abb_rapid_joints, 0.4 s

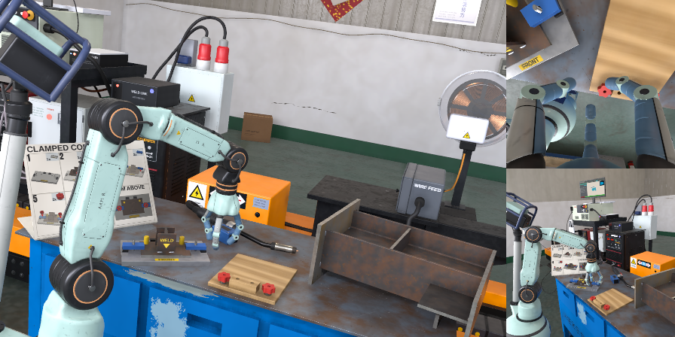R joints 32 -3 107 9 67 72, 332 -183 1017, 2 3 -100, -29 -95 -4, 51, tips 0 -34 146, 29 17 146, -29 17 147. Torso joints 155. Base. Camera -982 -718 1624, 91 32 -26, 36 -92 13
MoveAbsJ [32.2,-3.5,106.9,9.0,67.2,71.9], vmax, fine, tool0;
g_MoveTo 51.3;
Set_thumb [0.0,-33.7,146.4];
Set_index [29.1,16.8,146.4];
Set_middle [-29.1,16.8,146.6];
Set_torso [155.0];
Set_base [0.0,0.0,0.0];

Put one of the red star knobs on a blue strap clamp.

MoveAbsJ [38.9,-2.5,110.8,7.9,63.3,50.5], vmax, fine, tool0;
g_MoveTo 51.4;
Set_thumb [0.0,-33.5,146.4];
Set_index [29.2,17.1,146.4];
Set_middle [-29.5,16.6,146.6];
Set_base [-0.2,0.1,0.0];
